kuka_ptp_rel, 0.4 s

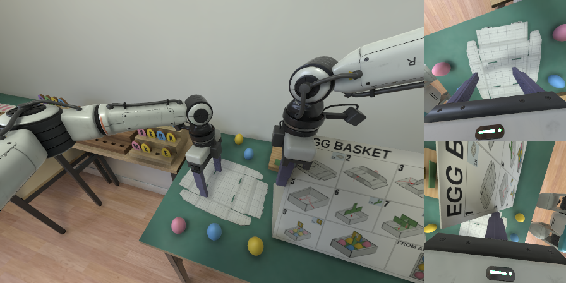R joints 133 16 -134 100 -51 64 153, 441 -114 154, -1 -7 -100, -99 11 0, 0. L joints 85 28 -90 90 91 -81 -42, 481 81 54, -3 -13 -99, 97 -24 0, 100. Torso joints 327. Base. Camera 153 16 505, 75 14 -65, 19 -98 0

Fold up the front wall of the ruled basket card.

R: PTP_REL {A1 0.57, A2 1.47, A3 -0.67, A4 1.13, A5 -0.51, A6 -0.10, A7 -0.51}
